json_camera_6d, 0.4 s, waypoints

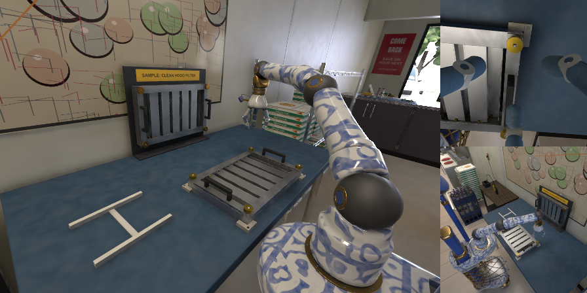R 163 -97 952, -7 92 38, 91 -9 40, 59, tips 0 -37 146, 32 18 147, -32 20 147. Base. Camera 1301, 7 -92 -39
{"arm": {"position": [0.163, -0.097, 0.952], "rotation": [-0.403, -0.373, 0.836, 0.912, -0.091, 0.400], "gripper": 0.059, "thumb": [0.000, -0.037, 0.146], "index": [0.032, 0.018, 0.147], "middle": [-0.032, 0.020, 0.147]}, "base": [0.000, 0.000, 0.000]}

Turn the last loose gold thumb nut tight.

{"arm": {"position": [0.164, -0.103, 0.949], "rotation": [-0.403, -0.370, 0.837, 0.912, -0.092, 0.399], "gripper": 0.060, "thumb": [0.000, -0.037, 0.147], "index": [0.033, 0.018, 0.146], "middle": [-0.032, 0.020, 0.146]}, "base": [0.000, 0.000, 0.000]}
